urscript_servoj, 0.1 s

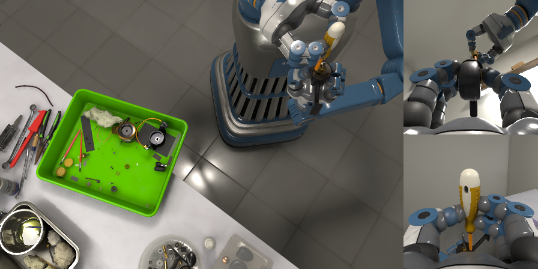R joints -30 -24 -29 132 98 26 -29, 427 -169 474, 83 56 1, 54 -81 -24, 11, tips 0 -18 107, 16 17 109, -15 15 108. L joints 20 106 66 97 69 81 -155, 412 -126 329, 4 -16 99, -33 -93 -14, 23, tips 0 23 115, 14 -22 117, -16 -22 116. Torso joints 85. Camera 687 -402 901, -31 4 -95, 14 99 0
servoj([-0.5282, -0.4147, -0.5025, 2.3080, 1.7033, 0.4452, -0.5134]) # right
rq_move(230) # right
set_thumb([0.000, -0.018, 0.107]) # right
set_index([0.016, 0.017, 0.109]) # right
set_middle([-0.015, 0.015, 0.108]) # right
servoj([0.3513, 1.8507, 1.1555, 1.6864, 1.2052, 1.4165, -2.7007]) # left
rq_move(205) # left
set_thumb([0.000, 0.023, 0.115]) # left
set_index([0.014, -0.022, 0.117]) # left
set_middle([-0.016, -0.022, 0.116]) # left
set_torso([0.085])

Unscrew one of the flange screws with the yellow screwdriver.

servoj([-0.5279, -0.4132, -0.5036, 2.3081, 1.7057, 0.4470, -0.5164]) # right
rq_move(254) # right
set_thumb([0.000, -0.007, 0.099]) # right
set_index([0.015, 0.008, 0.103]) # right
set_middle([-0.016, 0.009, 0.105]) # right
servoj([0.3508, 1.8502, 1.1564, 1.6866, 1.2053, 1.4164, -2.7009]) # left
rq_move(239) # left
set_thumb([0.000, 0.008, 0.107]) # left
set_index([0.002, -0.009, 0.109]) # left
set_middle([-0.006, -0.009, 0.110]) # left
